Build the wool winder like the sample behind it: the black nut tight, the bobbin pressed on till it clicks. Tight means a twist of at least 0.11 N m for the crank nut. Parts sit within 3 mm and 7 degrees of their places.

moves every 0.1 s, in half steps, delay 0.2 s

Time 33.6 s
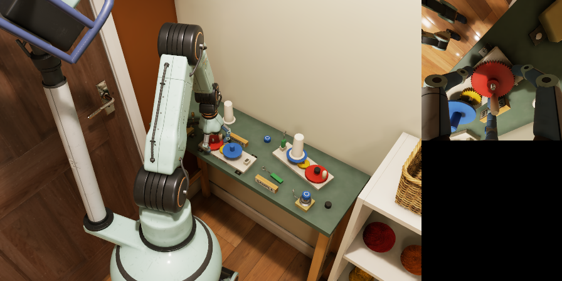C547 R479772502501600502539498592079t500454646i543524646m459523646e469634458

R500494500i499499500m499501500
R501476498m498501500
R507456494t500508500i492497500m507496500
R523442481t500512500i489495500m510494500
R544438466t500512500i489495500m510494500
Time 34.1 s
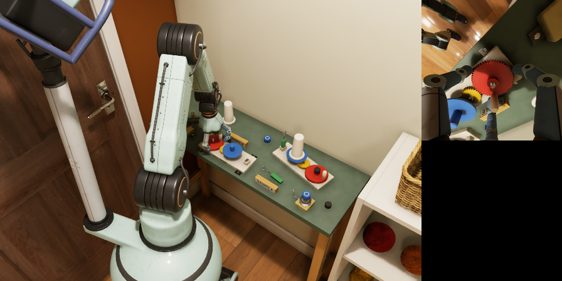C547 R479769501501600502539498592081t500453646i544524646m458524646e468631455

R563450450t500512500i490494500m510494500
R576468440t500507500i490494500m510494500
R582484436t500505500i491495500m504498500
R585492435497500501500t500503500i496498500m504498500
R586496433t500501500i500500501m501500500
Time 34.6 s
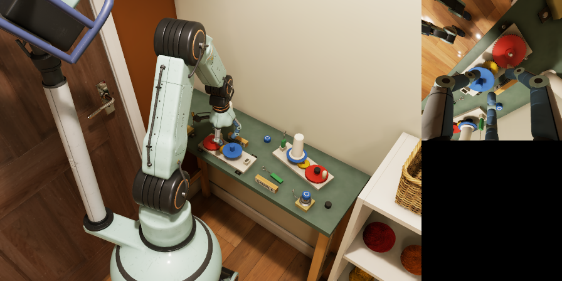C547 R495756489501600502539498592046t500470646i528516646m473515646e473622441

R586500433t500505498i495497498m508496498
R585500435t500501500i499499500m501499500
R585500435t500507498i491495497m508495497
R585500435t500499500i500500501m500499500
R586502433t500498501i502501501m498501501
